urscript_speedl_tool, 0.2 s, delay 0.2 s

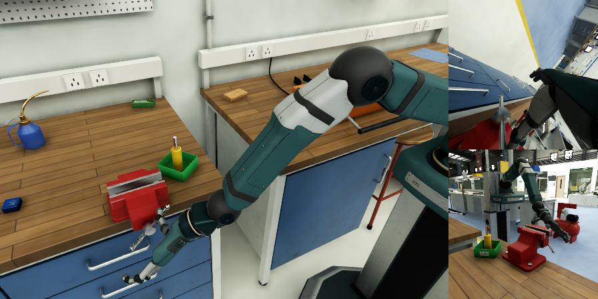R -194 592 431, -79 37 49, -35 38 -86, 96, tips 6 -35 107, 21 130 107, 4 131 108. Camera 1494, 0 59 81, 100 0 0

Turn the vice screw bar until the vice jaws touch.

speedl(in_tool([0.100, 0.154, 0.137, -0.05, -0.03, -0.01]), a=5)
rq_move(0)
set_thumb([0.008, -0.001, -0.004])
set_index([0.000, 0.000, 0.000])
set_middle([0.000, 0.000, 0.000])
